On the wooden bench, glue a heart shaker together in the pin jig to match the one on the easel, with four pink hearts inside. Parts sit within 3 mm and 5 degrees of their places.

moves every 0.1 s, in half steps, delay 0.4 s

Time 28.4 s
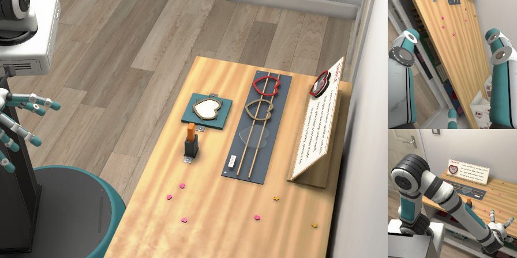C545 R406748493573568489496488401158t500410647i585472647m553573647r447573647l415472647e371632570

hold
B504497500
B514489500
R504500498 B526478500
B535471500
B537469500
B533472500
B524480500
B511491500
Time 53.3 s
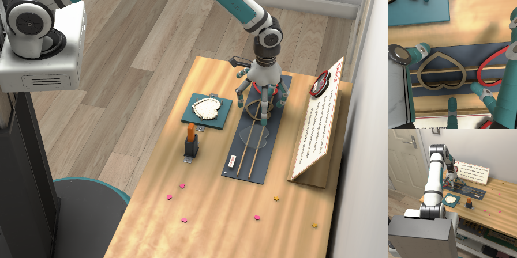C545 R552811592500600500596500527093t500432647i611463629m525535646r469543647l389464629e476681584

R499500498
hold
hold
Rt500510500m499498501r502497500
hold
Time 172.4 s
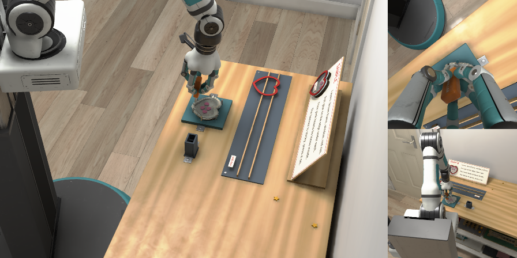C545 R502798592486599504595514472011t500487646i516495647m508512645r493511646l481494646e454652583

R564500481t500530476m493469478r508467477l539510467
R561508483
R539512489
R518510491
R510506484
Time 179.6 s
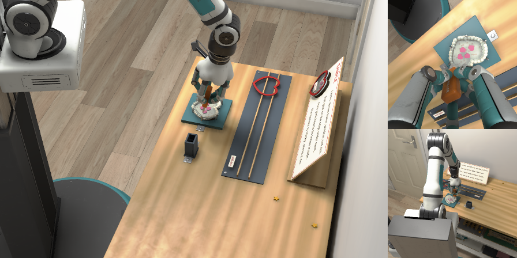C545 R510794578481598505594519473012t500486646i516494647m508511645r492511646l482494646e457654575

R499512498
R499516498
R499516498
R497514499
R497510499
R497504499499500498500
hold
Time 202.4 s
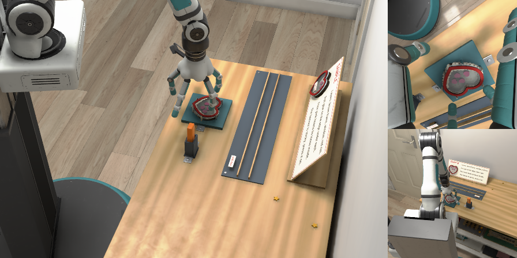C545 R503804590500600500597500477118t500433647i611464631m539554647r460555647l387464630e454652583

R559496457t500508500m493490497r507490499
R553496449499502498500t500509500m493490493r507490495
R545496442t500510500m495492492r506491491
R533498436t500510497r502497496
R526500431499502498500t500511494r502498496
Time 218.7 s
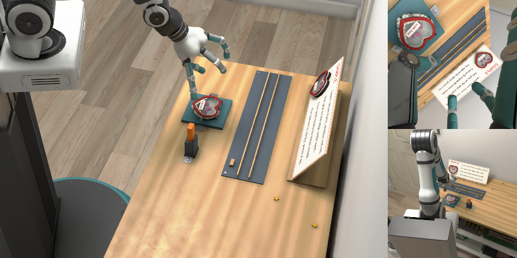C545 R514774587561579506576443470073t500456647i613463629m526536647r474536646l389464631e426635578

hold
hold
hold
hold
hold
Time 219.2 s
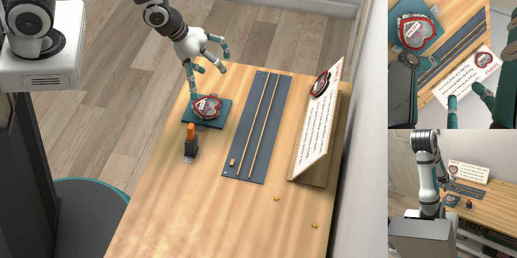C545 R514774587561579506577443470073t500456647i613463629m526536647r474536646l389464631e426635578

done
